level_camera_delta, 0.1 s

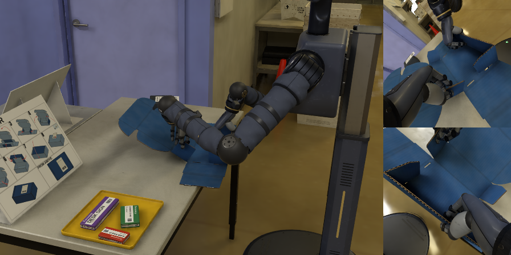R 157 788 1697, 35 93 -12, -93 35 6, 0, tips 15 29 122, 21 44 123, 5 43 123, -12 47 122, -28 84 110. L -29 734 1571, -2 100 4, -36 3 -93, 0, tips 19 -40 124, 28 -53 126, 4 -52 124, -12 -49 122, -28 -50 110. Base. Camera 1572, 0 39 92, 100 -1 0

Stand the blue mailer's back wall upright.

R500502500500500499500t501519494i498486493m500493496r500500500l500500500 L500500500500500500500t500472486i492518492m500504498r501503498l500500500 B500500500
